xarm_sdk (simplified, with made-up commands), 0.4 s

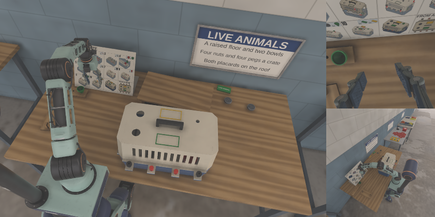R 621 157 180, 1 -1 -100, 18 -98 1, 63. Base. Camera -223 -367 1192, 58 6 -81, 17 -98 5
arm.set_servo_cartesian([620.7, 156.8, 179.6, 179.2, -0.6, 10.2])
arm.set_gripper_position(390)
base.move(0.0, 0.0, 0.0)

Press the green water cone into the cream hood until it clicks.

arm.set_servo_cartesian([636.8, 248.6, 162.4, 179.9, -0.3, 14.9])
base.move(0.0, 0.1, 0.0)
